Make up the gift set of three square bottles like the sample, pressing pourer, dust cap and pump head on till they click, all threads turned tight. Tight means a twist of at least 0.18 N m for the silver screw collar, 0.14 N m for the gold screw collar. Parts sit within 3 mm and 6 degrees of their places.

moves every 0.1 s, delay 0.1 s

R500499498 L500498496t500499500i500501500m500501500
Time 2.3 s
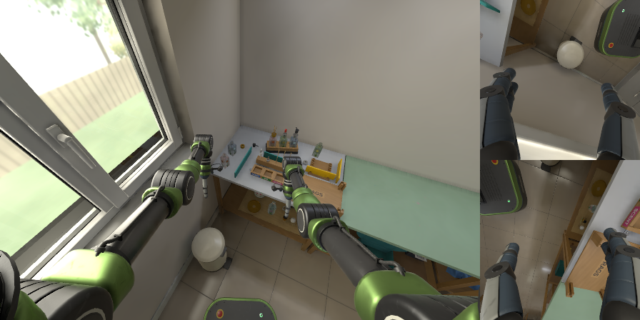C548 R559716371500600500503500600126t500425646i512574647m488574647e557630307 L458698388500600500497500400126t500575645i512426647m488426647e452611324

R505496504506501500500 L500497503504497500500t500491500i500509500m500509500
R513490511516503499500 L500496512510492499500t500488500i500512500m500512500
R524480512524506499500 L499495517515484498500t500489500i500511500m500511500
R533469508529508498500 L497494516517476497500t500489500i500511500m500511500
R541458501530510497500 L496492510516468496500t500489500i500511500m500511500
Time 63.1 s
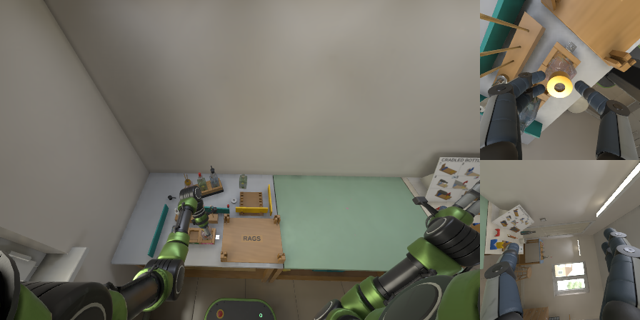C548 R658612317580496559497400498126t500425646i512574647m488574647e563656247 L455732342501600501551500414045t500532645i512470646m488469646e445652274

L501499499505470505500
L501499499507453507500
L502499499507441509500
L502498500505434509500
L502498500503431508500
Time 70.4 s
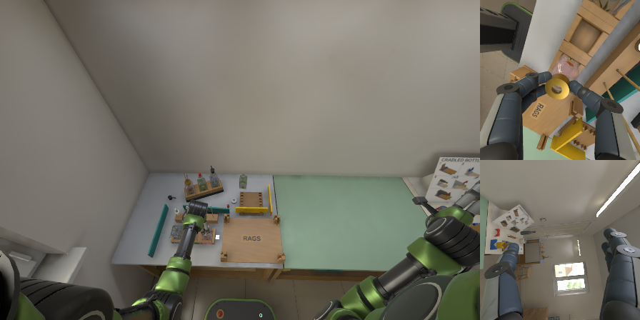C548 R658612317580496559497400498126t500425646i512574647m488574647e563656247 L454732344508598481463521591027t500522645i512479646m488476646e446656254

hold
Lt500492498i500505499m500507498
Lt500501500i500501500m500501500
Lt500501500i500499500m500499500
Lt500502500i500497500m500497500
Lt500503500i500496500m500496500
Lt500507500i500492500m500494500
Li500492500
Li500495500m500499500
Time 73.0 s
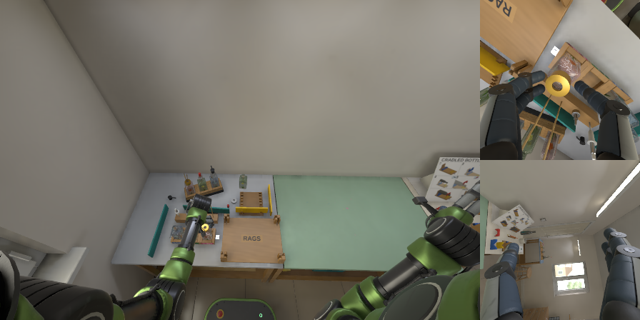C548 R658612317580496559497400498126t500425646i512574647m488574647e563656247 L454732343518598511416522451045t500531645i512469646m488469646e447655261

L501499498499426500500
L501500498499426500500
L501500498499426500500
L501499498499426500500
L501499499499426500500
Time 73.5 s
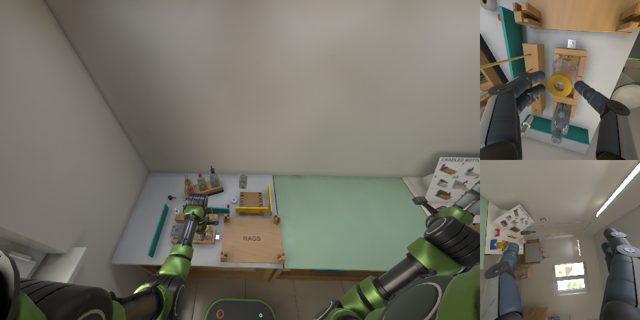C548 R658612317580496559497400498126t500425646i512574647m488574647e563656247 L455732343499598522505522402045t500531645i512469646m488469646e447655264

L502499499499426499500
L502499499500426499500
L501499500500426499500
L501499500500426499500
L501499501500425499500
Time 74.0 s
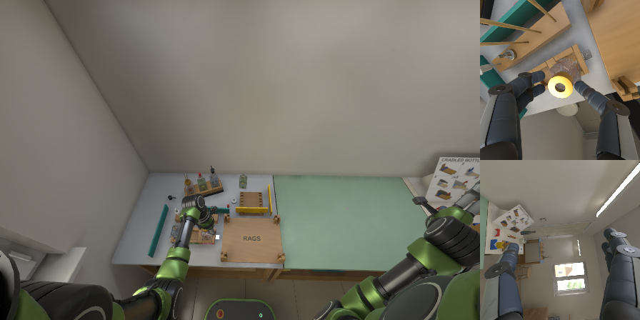C548 R658612317580496559497400498126t500425646i512574647m488574647e563656247 L455732343481598511584522450045t500531645i512469646m488469646e446655262

L500500501500425499500
L500500501500426499500
L499499501501426500500
L499499501501427500500
L499499500501428500500
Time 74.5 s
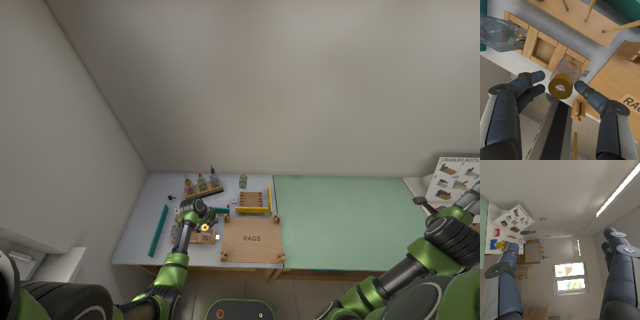C548 R658612317580496559497400498126t500425646i512574647m488574647e563656247 L454732343481598490587522544045t500531645i512469646m488469646e446656257

L499499501501433499500
L499499501501441499500
L499500501501455499500
L500499500501473500500
L500500500501487500500
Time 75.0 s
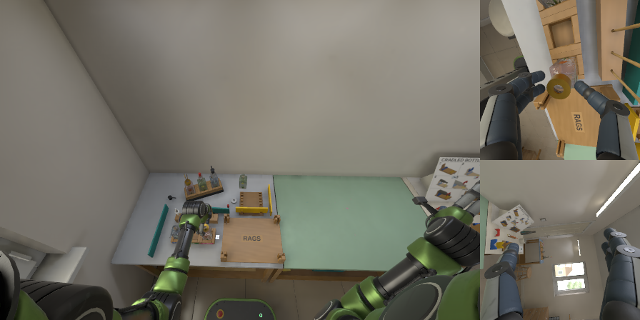C548 R658612317580496559497400498126t500425646i512574647m488574647e563656247 L454732344493598480533521592045t500531645i512469646m488469646e446656254

hold
hold
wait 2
Lt500496500i500505500m500505500
hold
Lt500496500m500505500
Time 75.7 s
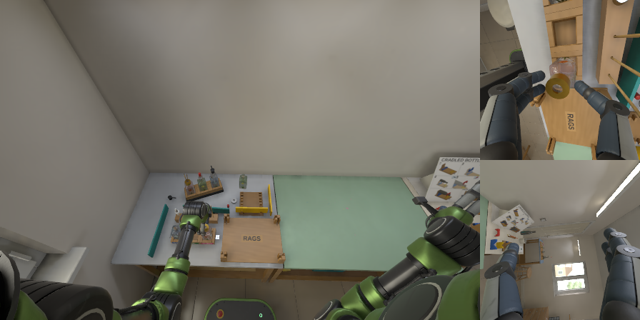C548 R658612317580496559497400498126t500425646i512574647m488574647e563656247 L454732344495598480522521595043t500531645i512470646m488470646e446656254

L500499499t500496500i500504500m500505500
Lt500496500i500504500m500505500
Lt500496500i500504500m500505500
Lt500501500i500504500m500499500
Li500504500
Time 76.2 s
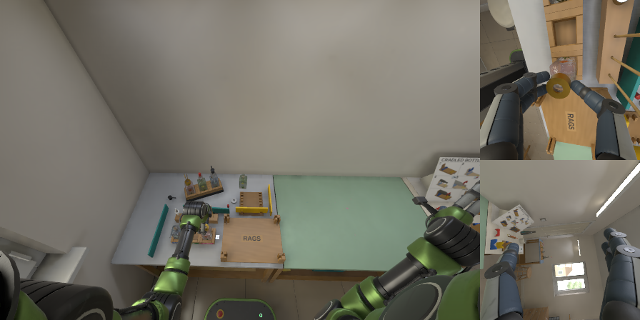C548 R658612317580496559497400498126t500425646i512574647m488574647e563656247 L454732344495598480522521595032t500525645i512476646m488476647e446656254

Li500504500
Lt500494499i500503499m500506499
Lt500489497i500506498m500509498
Lt500492498i500504498m500507498
L500499499500508500500t500491498i500506498m500507498
L500499499500522500500t500490497i500508497m500509497
L501499498500540500500t500489497
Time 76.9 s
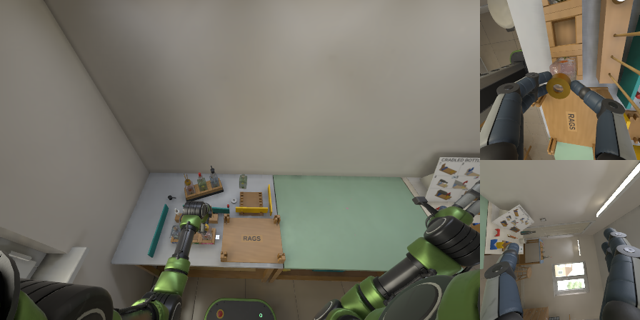C548 R658612317580496559497400498126t500425646i512574647m488574647e563656247 L455732344494598480526521594029t500524645i512479646m488477646e446656254

L501499498500556500500i500509498m500510498
L502499498500566500500
L502500498500572499500
L502500498500574499500
L502500497500575499500
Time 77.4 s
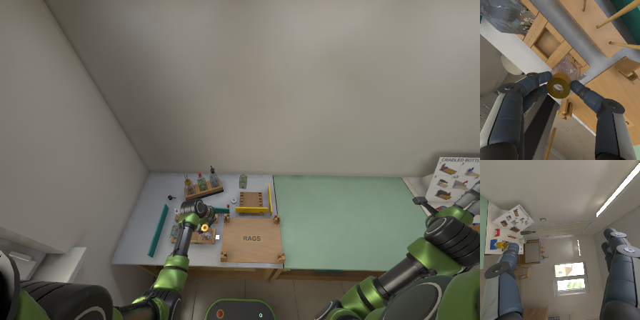C548 R658612317580496559497400498126t500425646i512574647m488574647e563656247 L455732343481598489584522550028t500524645i512480646m488477647e446656255

L501500497500575499500t500488497i500509497m500510497
L500500497500575499500t500489497i500508497
L500500496499575499500
L499500496499574500500t500487496i500510497m500511496
L499500496499574500500t500485495i500511496m500512496
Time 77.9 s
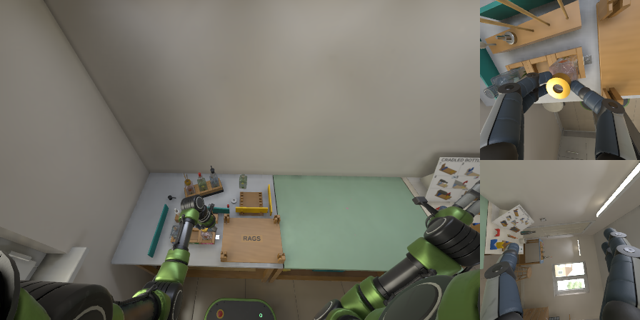C548 R658612317580496559497400498126t500425646i512574647m488574647e563656247 L455732343480598508591521465028t500524645i512480646m488477647e446655260

L498500497499574500500t500487496i500510497m500511496
L498500497499575500500t500486495i500511496m500512496
L497500498499575500500t500489497i500508497m500510497
L497500498499575500500
L497500498499574500500
